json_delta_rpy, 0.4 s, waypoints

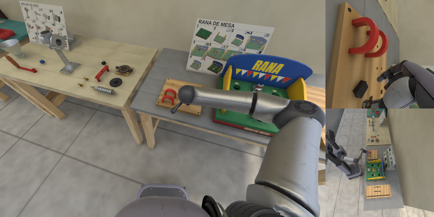R 553 -111 15, 17 -44 -88, 93 36 0, 27, tips 12 12 105, 12 66 105, 6 36 63, -8 34 55. Base. Camera 124 1 527, 58 2 -82, 3 -100 0

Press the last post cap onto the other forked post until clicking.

{"arm": {"position": {"x": 1.2, "y": -1.6, "z": -9.8}, "rotation": {"roll": 0.2, "pitch": 0.0, "yaw": 0.6}, "grip": 0.34, "thumb": {"thumb_x": 0.1, "thumb_y": 0.0, "thumb_z": 0.0}, "index": {"index_x": 0.0, "index_y": -0.6, "index_z": 0.0}, "middle": {"middle_x": 0.0, "middle_y": 0.0, "middle_z": -0.3}, "ring": {"ring_x": 0.0, "ring_y": 0.0, "ring_z": -0.4}}}
